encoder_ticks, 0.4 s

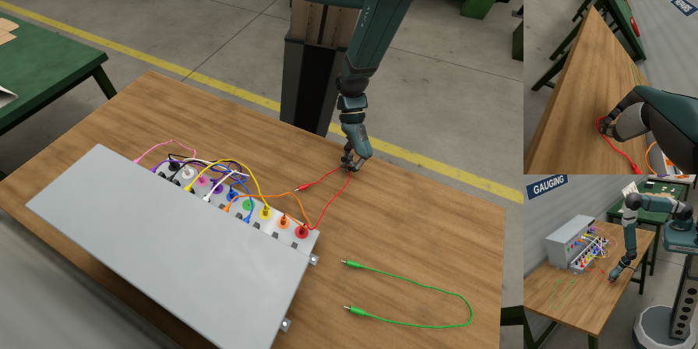R joints -29 69 119 -48 -26, 442 215 838, 21 -18 -96, 65 76 0, 0, tips 15 38 124, 16 56 126, 6 44 74. Torso joints 828. Camera 929 135 1447, -51 -20 -83, -35 94 -1
1713,2833,3403,1505,1756,0,15,38,124,16,56,126,6,44,74,828

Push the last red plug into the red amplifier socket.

1764,2760,3411,1570,1756,0,15,38,124,16,56,125,6,44,74,829
